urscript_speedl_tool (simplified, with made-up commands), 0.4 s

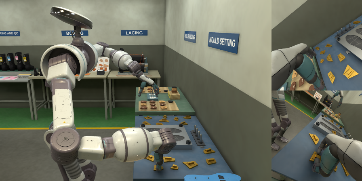R 117 718 1078, -1 100 -1, 5 1 100, 7, tips 24 38 133, 26 78 136, 9 55 93. L 99 520 1789, 0 100 1, -100 0 0, 119, tips 21 14 152, 30 -130 154, 6 -130 154. Base. Camera 1547, 0 26 97, 100 1 0

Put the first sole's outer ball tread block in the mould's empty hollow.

right: speedl(in_tool([0.000, -0.001, 0.004, 0.00, 0.00, 0.00]), a=5)
right: rq_move(252)
right: set_thumb([-0.001, 0.011, 0.000])
right: set_index([0.000, -0.012, -0.001])
right: set_middle([0.000, 0.000, 0.000])
left: speedl(in_tool([0.000, 0.000, 0.000, 0.00, 0.00, 0.00]), a=5)
left: rq_move(0)
left: set_thumb([0.000, 0.000, 0.000])
left: set_index([0.000, 0.000, 0.000])
left: set_middle([0.000, 0.000, 0.000])
set_base([0.000, 0.000, 0.000])
